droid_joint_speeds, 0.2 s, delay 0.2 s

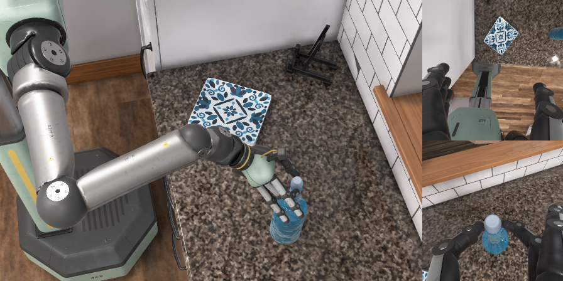R joints 44 93 -43 114 -47 -29 -151, 589 -547 286, 75 -24 -62, -30 -95 1, 26, tips 0 -22 145, 23 89 140, 0 22 147, -23 89 140. L joints 162 -17 -140 65 -36 91 -83, 478 -87 583, 0 0 -100, 0 -100 0, 126, tips 0 76 145, 23 -74 147, 0 -74 147, -23 -74 147. Torso joints 872. Camera 256 -1163 1598, 11 50 -86, 98 -22 0

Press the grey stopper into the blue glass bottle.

[0.00, 0.00, 0.00, 0.00, 0.00, 0.00, 0.00, 0.73, 0.000, 0.000, 0.000, 0.000, 0.037, -0.031, 0.000, 0.000, 0.000, 0.000, 0.037, -0.031, 0.00, 0.00, 0.00, 0.00, 0.00, 0.00, 0.00, 0.00, 0.000, 0.000, 0.000, 0.000, 0.000, 0.000, 0.000, 0.000, 0.000, 0.000, 0.000, 0.000, 0.000]
